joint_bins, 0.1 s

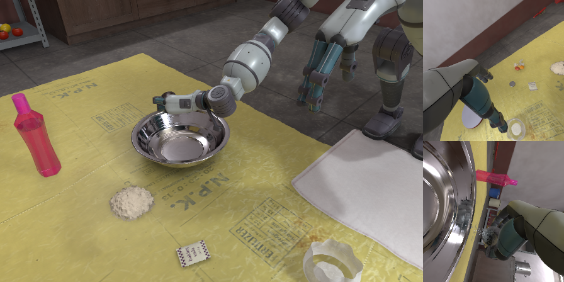R joints 64 35 -34 65 -40 -78 41, 748 -648 202, -30 -88 -37, 92 -37 14, 54, tips 21 20 153, 30 94 155, 5 94 154. L joints 79 1 -27 108 -2 -103 26, 832 -15 541, 0 0 -100, -100 0 0, 119, tips 21 14 152, 30 -130 154, 6 -130 154. Torso joints 68. Camera 1333 205 802, -54 -58 -61, -73 69 0

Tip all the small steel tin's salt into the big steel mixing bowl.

132 125 122 120 118 121 124 83 128 128 128 128 128 128 128 128 128 128 128 128 128 128 128 128 255 128 128 128 128 128 128 128 128 128 128
